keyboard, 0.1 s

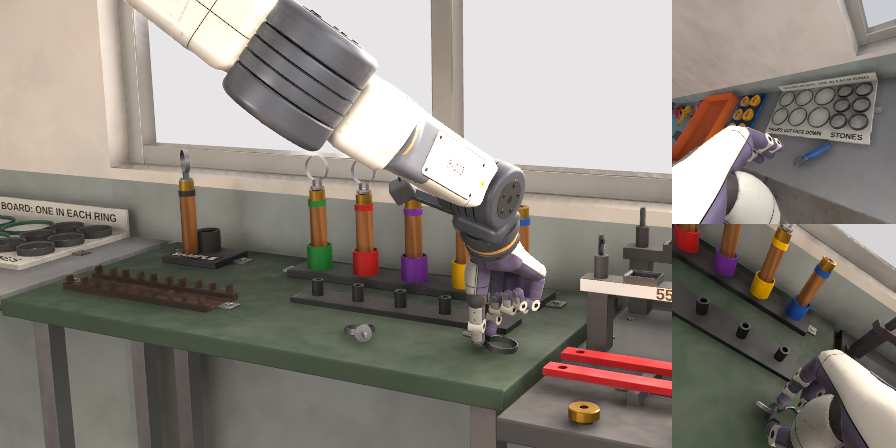R 163 398 1194, -12 99 7, 54 1 84, 10, tips 15 29 125, 15 64 126, 6 44 75, -10 40 66, -22 39 60. L -619 72 1462, 0 100 0, 23 0 -97, 96, tips 15 12 123, 21 -106 124, 4 -106 125, -13 -107 122, -28 -104 102. Base. Camera 1220, -1 22 98, 100 3 0

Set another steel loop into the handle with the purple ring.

R> f1 x7 thumb 0 2 0 index 1 -3 0
